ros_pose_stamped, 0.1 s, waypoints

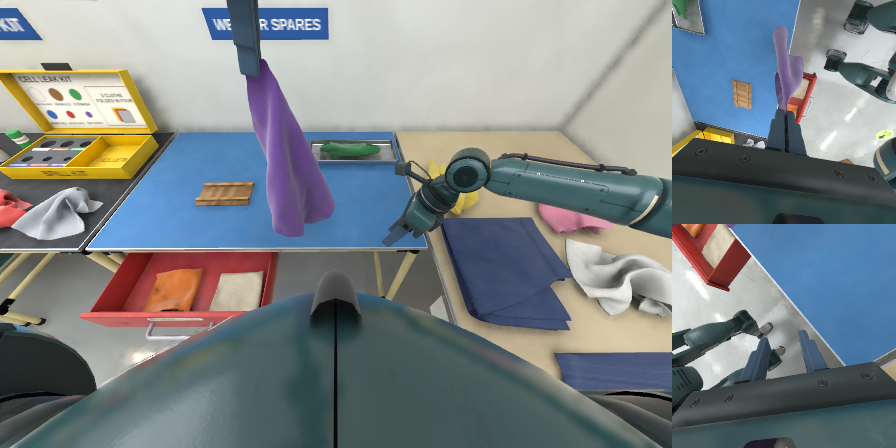R 409 -130 910, 1 43 -90, 87 -46 -21, 40. L 402 95 1253, 10 18 -98, -100 2 -10, 2. Base. Head 0 52. Camera 104 0 1336, 62 0 -78, 0 -100 0
right_pose: {position: {x: 0.4093, y: -0.1303, z: 0.9104}, orientation: {x: -0.846, y: -0.486, z: -0.115, w: 0.188}}
right_gripper: {position: 0.0400}
left_pose: {position: {x: 0.4025, y: 0.0951, z: 1.2532}, orientation: {x: -0.700, y: 0.707, z: 0.029, w: 0.097}}
left_gripper: {position: 0.0020}
base: {forward: 0.0000, left: 0.0000, turn_left: 0.000}
head: {pan: -0.001, tilt: 0.901}

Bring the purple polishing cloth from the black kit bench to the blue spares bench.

right_pose: {position: {x: 0.4095, y: -0.1306, z: 0.9101}, orientation: {x: -0.849, y: -0.480, z: -0.114, w: 0.187}}
left_pose: {position: {x: 0.4029, y: 0.0958, z: 1.2533}, orientation: {x: -0.700, y: 0.707, z: 0.029, w: 0.097}}
left_gripper: {position: 0.0030}
base: {forward: 0.0042, left: 0.0000, turn_left: 0.000}
head: {pan: 0.008, tilt: 0.898}
